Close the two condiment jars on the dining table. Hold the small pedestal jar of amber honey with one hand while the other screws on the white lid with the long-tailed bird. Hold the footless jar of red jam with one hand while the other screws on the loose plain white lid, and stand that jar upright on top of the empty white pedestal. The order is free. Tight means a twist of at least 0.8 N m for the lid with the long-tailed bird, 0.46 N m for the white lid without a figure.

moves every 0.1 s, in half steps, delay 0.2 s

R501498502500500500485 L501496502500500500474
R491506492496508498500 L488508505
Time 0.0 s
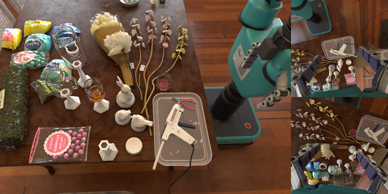C559 R511595413500600500504500400116e612527448 L570601320500600500503500400116e659523379

R475520477488520495500 L467526508500498500500
R451536458477538488500 L438552511500496500500
R433552444466556482500 L411574514500494500500
R424558436458572479500 L395588517500492500500
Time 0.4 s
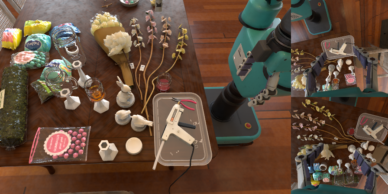C559 R507599409503600494493494400101e607529447 L565605321500600500504500400090e654522376

R425556435452580478500 L387594519501492502500
R430550441449584478500 L387596519501490502500
R436546444449584478500 L387598519500490503500
R437544446448584476500 L385598520500488503500
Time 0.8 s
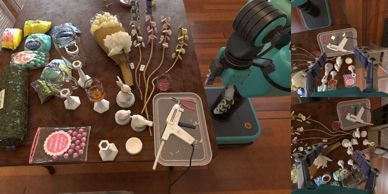C559 R493609398506594465448474419101e593537446 L545622324501600500509500400090e635522365

R436544447448582476500 L384598522500490503500
R436544447448584476500 L384600519501488502500
R437544449451584477500 L385600517500490500500
R436546447451584477500 L385600517500490500500
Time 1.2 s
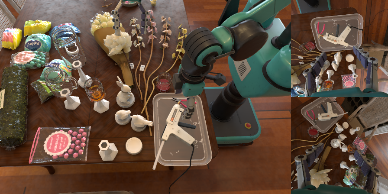C559 R482618388494578438412466466101e587541448 L524641327500600500516500401090e611529358

R433548447449584478500 L387600519500490503500
R427552444449584478500 L392600519500492503500
R425558441449584478500 L401596517500494503500
R422564438455576478500 L420582514
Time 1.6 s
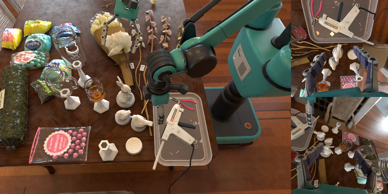C559 R469628378469560427405478523101e582545445 L504659330501600500522500403090e589543354

R424566436463562485500 L444564509
R437558446475540490500 L468540506
R456548459489522496500
R476530478
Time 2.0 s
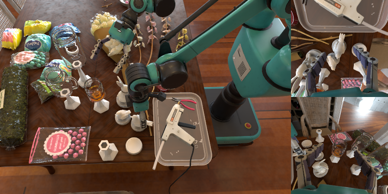C559 R455640366447548430420499560101e574556438 L492673331501600500524500403090e577555353

hold
R499502498
L501496502
L501496502500498500500
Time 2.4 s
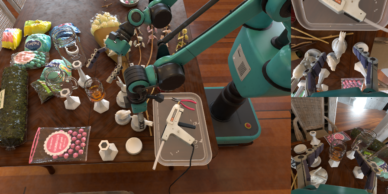C559 R452644363444547432423500563101e572560435 L491673331500600500524500403090e577555353

hold
hold
hold
hold
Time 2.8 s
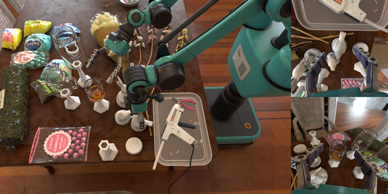C559 R452644363444547432423500563101e572560435 L491673331500600500525500403090e577555353

R503494503
R504492505 L503494503
L503492503
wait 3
R492516491497500500500 L500522503
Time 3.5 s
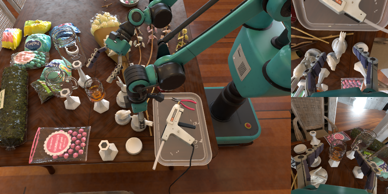C559 R452644364444547432423500563101e572560435 L492673332500600500524500403090e577555353

R483540478 L500548503
R474562467 L500574503500502500500
R471570464 L498582501
R477562470 L501572502
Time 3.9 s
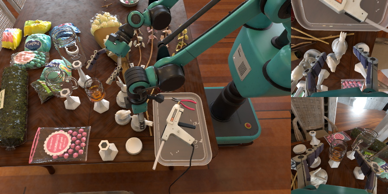C559 R451648361444547431422500563101e569566433 L491678332500600500524500403090e574559352

R483546478 L503554503
R492526488 L503528503
L503510503
hold
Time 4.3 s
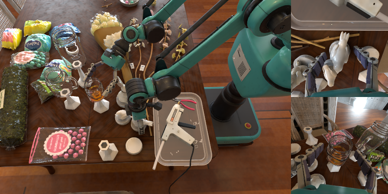C559 R446659356444547431422501563101e565576430 L491691332500600500524500403090e570566351

R501496502500500500460 L501496502500500500460
R501496502500500500460 L501496502500500500460
R501496502500500500460 L500496500500500500460
R501496502500500500460 L501498502500500500460
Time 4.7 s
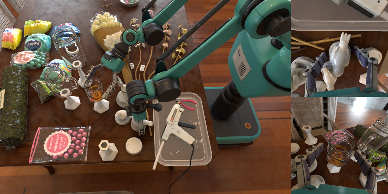C559 R446660355444547431422501563097e564577430 L491692332500600500524500403084e569566351

R501496502500500500490 L501498502500500500490
R500496503500500500490 L501498502500500500490
R501496502500500500490 L501496502500500500490
hold
hold
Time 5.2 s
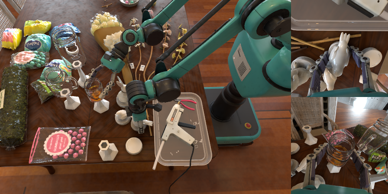C559 R446660355444547431422501563077e564577430 L491692332500600500524500403070e569567351

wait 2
L503474500
L503446500498496501500
L498408504498482501500
L491380508500462500500
L482366513500430500500
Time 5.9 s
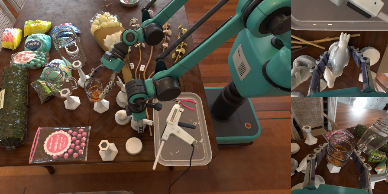C559 R446660355444547431422501563077e564577430 L491687332500600500525500403070e572562352

L475364514500404500500
L472372516500390500500
L469382516500384500500
L468390518498382501500
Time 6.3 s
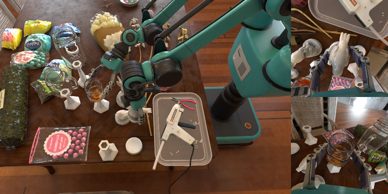C559 R446660355444547431422500563077e564577430 L488664333500600500564500423070e579552355

R501492502 L468392518498380501500
R503476503 L466392519498382501500
R506452500500498500500 L466390519500382500500
R517422496500484500500 L463384521501384502500
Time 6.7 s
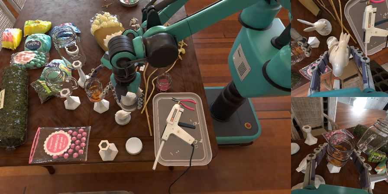C559 R446660355444547431422500563077e565576430 L482645336501600500599499485070e581549357

R534402487498468501500 L462380523500388503500
R559402473498448501500 L463388521498406501500
R581412459498432501500 L469406519498430501500
R596434451498428501500 L482440513498460501500
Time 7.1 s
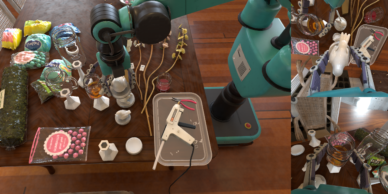C559 R449647354453548426416500554077e567569433 L475625339501600500585499552070e579551358

R597454450498434501500 L492472507500482503500
R585472458496450501500 L498502504
R566484469497468500500 L501518502
R539492484498482501500 L503524503
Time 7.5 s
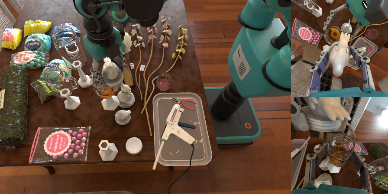C559 R465637345486548413401500516077e567569433 L471616341500600500570500571070e578552359

R520494493 L503518503
L503510503
hold
hold
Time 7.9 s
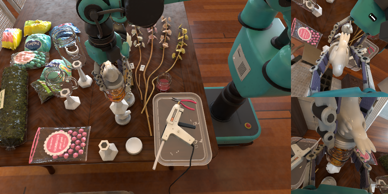C559 R471637342495547412400500506077e568569432 L471620341500600500570500571070e578552359

hold
R503494503
hold
hold
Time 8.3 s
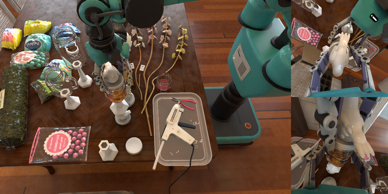C559 R471637342495547412400500505077e568569432 L471621341500600500570500571070e578553359

hold
hold
hold
L502496506
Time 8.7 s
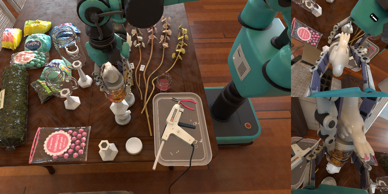C559 R471637342495547412400500505077e568569432 L471621341500600500570500571070e578553358

hold
L502500506
L503502503
L503508503
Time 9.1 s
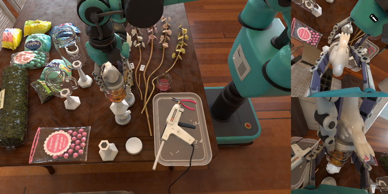C559 R471637342495547412400500505077e568569432 L471621341500600500570500571070e578553359

L503510503
L503514503
L503514503
L504510502
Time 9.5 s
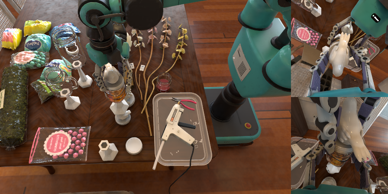C559 R471637342495547412400500505077e568569432 L471623341500600500570500571070e578553359

hold
hold
hold
L503500503499542498500
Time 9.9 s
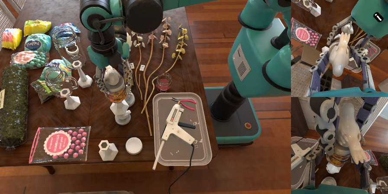C559 R471637342495547412400500505077e567569432 L471625341500600500570500571070e578553359

L503500503499586498500
L503500503500618500500
L504500502500626500500
L504500502500628500500
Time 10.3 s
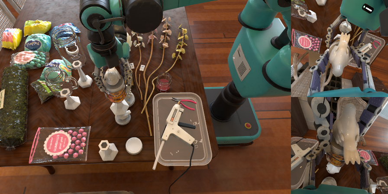C559 R471637342495547412400500506077e567569432 L471625341500600500593500538070e578553359

L504500502499628498500
L503500503499628498500
L503498503499628498500
L503498503499628498500
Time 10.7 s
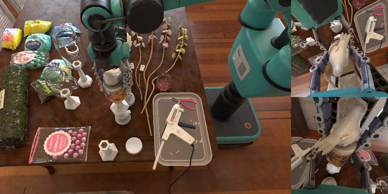C559 R471637342495547412400500506077e567569432 L471625341499600500593501462070e578552359

L504498502499628498500
L503498500499628498500
L503498500499628498500
L503498500499628498500
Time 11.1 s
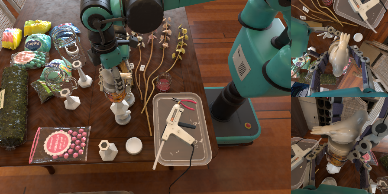C559 R471637342495547412400501506077e567569432 L471625341500600500539501408070e578552359

L503498500499628498500
L503498503497628500500
L503498503497628500500
L503498503497628500500
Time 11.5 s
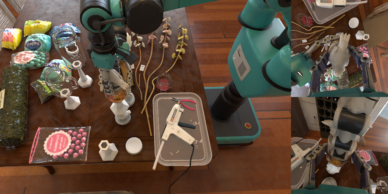C559 R471637342495547412400500506077e567569432 L471625341500600501463501407070e578553358

R503492503500500500500 L501498502500628500500
L501498502500628500500
L501498502498626501500
L503498503498626501500
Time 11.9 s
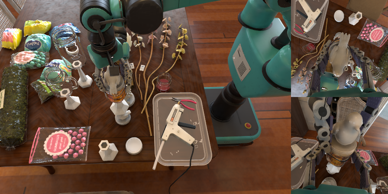C559 R471637342495547412400500506077e567569432 L471625341500600501408500460070e577553358

L503498503498626501500
L503498503498628501500
L503498503498624501500
L503498503500608500500
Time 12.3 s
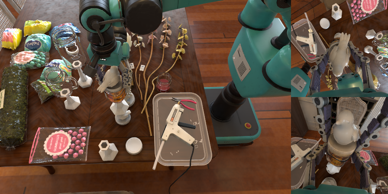C559 R471637342495547412400500506077e568569432 L471625341500600500407500536070e577553358

L504498502500588500500
L504498502500558500500
hold
L503496500498518501500
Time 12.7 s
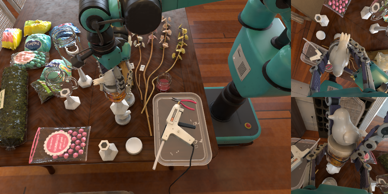C559 R471637341491547412401500510077e569567432 L471625341501600501436500577070e577554358

hold
hold
L504498502498510501520
hold
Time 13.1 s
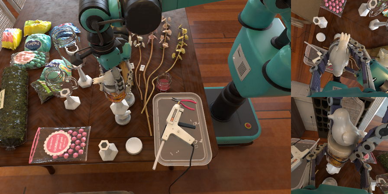C559 R471637341491547412401500510077e569567432 L471625341501600500438500579070e577554358

hold
hold
L501492502
L503472500
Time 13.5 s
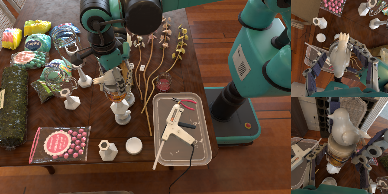C559 R471637342495547412400501505077e567569432 L471626341500600500441500581090e577553359

L500448494
L497418479500500503500
R500494506 L492406457500496503500
R482496513500508500500 L497440423500476506500
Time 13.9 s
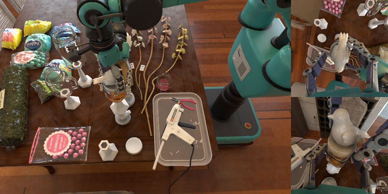C559 R471637342495547412400500506077e568569432 L470619340500600500442500581090e577553358

R460498524500518500500 L502492398500450503500
R436504537500534500500 L513550399500420500500
R420512545498548501500 L523586417500398497500
R411532553498564501500 L528602441500386497500
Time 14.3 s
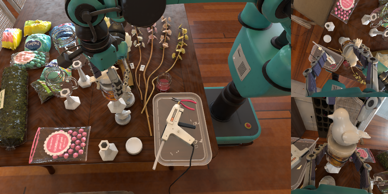C559 R465637345487547413401501515077e567569433 L470615324499600500423499564090e575558351

R411552556498572501500 L531602457500382497500
R432566546500566500500 L531600465500382500500
R454574532500552500500 L529600469500382500500
R475568519500532500500 L530602474500384500500
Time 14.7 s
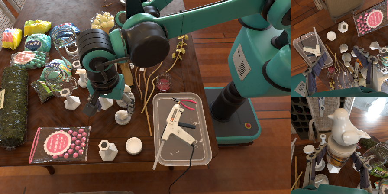C559 R449647353455547424414501552077e567570433 L475634315500600500400500498090e577557348

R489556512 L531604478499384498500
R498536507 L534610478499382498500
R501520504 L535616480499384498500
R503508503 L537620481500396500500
